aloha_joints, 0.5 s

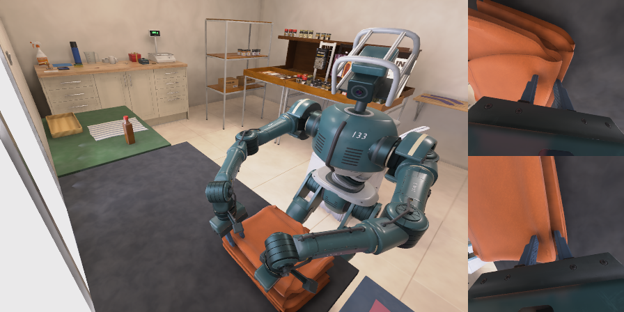R joints 81 6 -83 43 -84 93 -52, 561 -46 868, -24 17 -95, 97 0 -25, 33. L joints 84 16 -89 46 102 -93 -59, 566 121 870, -26 -17 -95, 97 -1 -26, 31. Torso joints 350. Base. Camera 915 325 1487, -56 -65 -51, -77 63 5
[1.463, 0.272, -1.552, 0.809, 1.786, -1.628, -1.023, 0.29, 1.421, 0.109, -1.444, 0.746, -1.465, 1.630, -0.915, 0.30, 0.350, 0.000, 0.000, 0.000]

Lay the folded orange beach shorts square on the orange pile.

[1.468, 0.306, -1.550, 0.879, 1.739, -1.549, -1.004, 0.50, 1.426, 0.152, -1.452, 0.840, -1.507, 1.554, -0.881, 0.51, 0.350, 0.000, 0.000, 0.000]
